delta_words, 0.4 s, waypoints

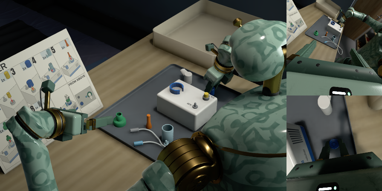R 217 1025 1375, -24 94 23, 70 0 71, 28. L -155 770 926, 54 46 70, 84 -21 -51, 110. Base. Camera 1053, -2 61 79, 100 2 0

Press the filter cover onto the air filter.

R up 5 near 1 close 10 L right 0
